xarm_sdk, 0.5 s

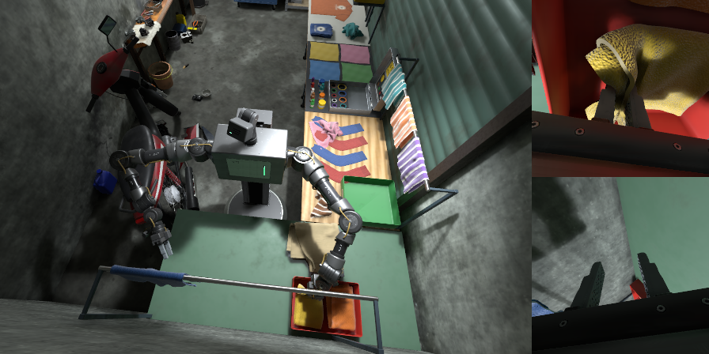R 552 -362 984, 78 43 -45, -50 0 -87, 45. L 645 371 848, 21 -17 -96, 98 0 21, 13. Base. Camera 769 123 2278, -48 -3 -88, -9 100 2
right.set_servo_cartesian([552.3, -362.3, 983.6, -117.3, 12.2, -67.3])
right.set_gripper_position(347)
left.set_servo_cartesian([645.3, 371.3, 847.6, 167.8, 9.8, 87.8])
left.set_gripper_position(103)
base.move(0.0, 0.0, 0.0)

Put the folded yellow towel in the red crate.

right.set_servo_cartesian([552.3, -362.4, 983.5, -117.3, 12.2, -67.3])
left.set_servo_cartesian([644.6, 371.5, 855.1, 169.3, 9.8, 88.1])
left.set_gripper_position(323)
